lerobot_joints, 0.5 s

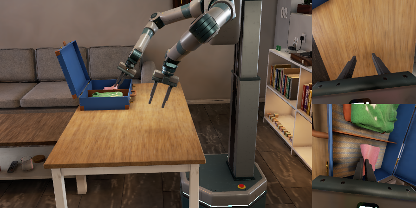R joints 75 40 -119 91 30 -44 0, 710 -279 58, 56 0 -83, 83 0 56, 8. L joints 80 71 -123 135 33 -60 -6, 433 364 136, 34 0 -94, -94 0 -34, 60. Torso joints 816. Base. Camera 441 2065 701, 0 -95 -32, -100 1 -2
{"right_j1.pos": 75.0, "right_j2.pos": 39.6, "right_j3.pos": -118.7, "right_j4.pos": 91.1, "right_j5.pos": 30.0, "right_j6.pos": -43.6, "right_j7.pos": 0.3, "right_grip.pos": 6, "left_j1.pos": 80.1, "left_j2.pos": 71.2, "left_j3.pos": -123.0, "left_j4.pos": 134.8, "left_j5.pos": 32.6, "left_j6.pos": -60.0, "left_j7.pos": -6.2, "left_grip.pos": 47, "t1.pos": 815.5, "forward.pos": 0.0, "left.pos": 0.0, "turn_left.pos": 0.0}

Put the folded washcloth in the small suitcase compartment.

{"right_j1.pos": 78.4, "right_j2.pos": 35.7, "right_j3.pos": -123.7, "right_j4.pos": 84.9, "right_j5.pos": 53.0, "right_j6.pos": -39.8, "right_j7.pos": -14.1, "right_grip.pos": 4, "left_j1.pos": 80.0, "left_j2.pos": 71.2, "left_j3.pos": -123.0, "left_j4.pos": 134.8, "left_j5.pos": 32.5, "left_j6.pos": -60.0, "left_j7.pos": -6.2, "left_grip.pos": 47, "t1.pos": 815.9, "forward.pos": -0.1, "left.pos": 0.2, "turn_left.pos": 0.0}
